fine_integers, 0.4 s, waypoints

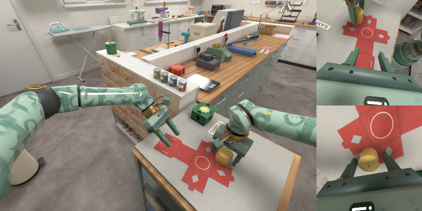R 530 -72 47, 0 0 -100, 37 93 0, 73. L 490 127 97, -13 -73 -67, -98 18 0, 56. Base. Camera 144 35 538, 72 32 -62, 40 -91 0
53004,-7218,4714,-5856,-30856,26,7289,49016,12672,9669,15450,-18510,6902,5601,0,0,0

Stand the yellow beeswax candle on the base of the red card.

53004,-7218,4114,-5843,-30855,23,4559,49008,12660,9612,15451,-18507,6903,5601,-5,-9,-1
